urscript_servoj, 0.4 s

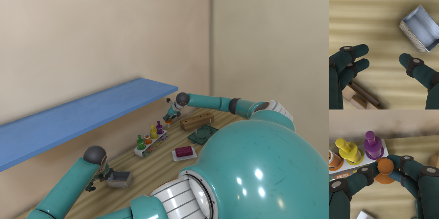R joints 68 54 -37 104 40 -83 142, 637 -218 177, 65 -2 -76, -1 -100 2, 7, tips 0 -12 145, 12 11 146, -12 13 146. L joints 53 82 -32 127 -117 79 -34, 489 309 162, 47 2 -88, -2 -100 -3, 43, tips 0 30 145, 12 -30 147, -12 -29 147. Torso joints 442. Base. Camera -146 385 745, 72 -53 -45, -64 -76 -12
servoj([1.1843, 0.9368, -0.6542, 1.8148, 0.6963, -1.4481, 2.4860]) # right
rq_move(240) # right
set_thumb([0.000, -0.012, 0.145]) # right
set_index([0.012, 0.011, 0.146]) # right
set_middle([-0.012, 0.013, 0.146]) # right
servoj([0.9284, 1.4356, -0.5588, 2.2107, -2.0410, 1.3736, -0.5964]) # left
rq_move(169) # left
set_thumb([0.000, 0.030, 0.145]) # left
set_index([0.012, -0.030, 0.147]) # left
set_middle([-0.012, -0.029, 0.147]) # left
set_torso([0.442])
set_base([0.000, 0.000, 0.0000])

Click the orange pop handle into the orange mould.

servoj([1.3329, 0.7093, -0.7618, 1.6934, 0.6120, -1.5312, 2.5538]) # right
rq_move(255) # right
set_thumb([0.000, 0.000, 0.140]) # right
set_index([0.012, 0.003, 0.143]) # right
set_middle([-0.012, 0.003, 0.143]) # right
servoj([0.9286, 1.4368, -0.5574, 2.2115, -2.0400, 1.3728, -0.5965]) # left
set_index([0.012, -0.029, 0.147]) # left
